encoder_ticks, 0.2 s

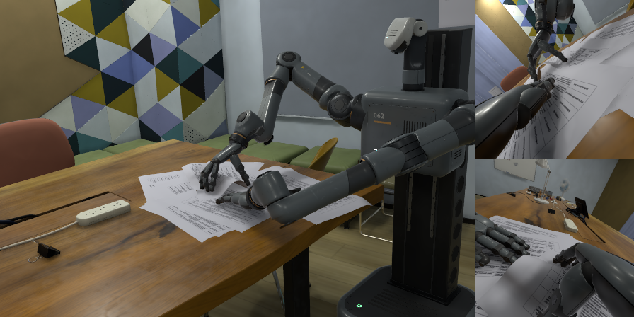R joints 30 124 -54 135 43 -22 104, 515 -368 775, 21 28 -94, 92 -39 9, 96, tips 20 -20 119, 29 102 125, 6 106 124, -19 118 114. L joints 87 2 -107 20 -4 66 86, 597 -207 720, -7 -27 -96, 23 93 -28, 30, tips 57 -103 74, 33 -144 95, 6 -155 98, -22 -145 96. Torso joints 403. Camera 1401 624 1258, -66 -70 -29, -71 70 -7
2390,3456,1428,3579,2535,1798,3229,96,20,-20,119,29,102,125,6,106,124,-19,118,114,3042,2073,835,2281,2000,2796,3028,30,57,-103,74,33,-144,95,6,-155,98,-22,-145,96,403

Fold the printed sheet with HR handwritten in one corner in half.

2394,3446,1412,3574,2499,1798,3251,92,17,-17,120,29,101,125,6,104,125,-19,119,114,3029,2181,966,2478,1835,2687,3107,28,58,-103,74,33,-143,97,6,-152,103,-21,-144,97,402
